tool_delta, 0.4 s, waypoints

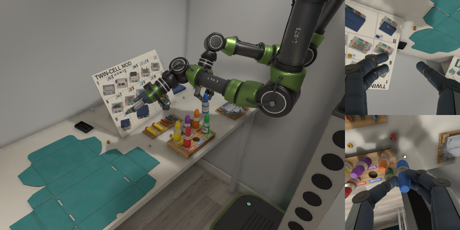R 158 546 934, 16 99 5, 73 -15 67, 11, tips 0 -15 144, 12 12 145, -12 15 146. L -135 527 821, -68 68 27, -36 2 -93, 50, tips 0 34 145, 12 -33 146, -12 -33 146. Base. Camera 1545, 2 57 82, 100 -3 0

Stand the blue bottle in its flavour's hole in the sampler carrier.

R424463514504489431489t500517493i500489495m500479490 L467496476516508516501t500501500i500500500m500500500 B500500500
